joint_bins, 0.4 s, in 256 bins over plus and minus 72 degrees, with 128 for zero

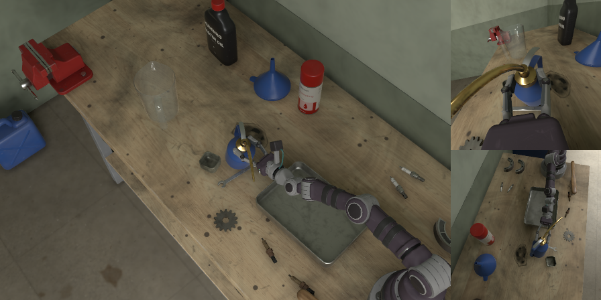R joints -36 89 33 41 -1 -26 142, 375 392 114, 70 69 -19, 71 -70 6, 39. Camera -372 310 1278, 53 10 -84, 8 -99 -6

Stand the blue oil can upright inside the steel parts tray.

130 116 134 157 141 113 128 0
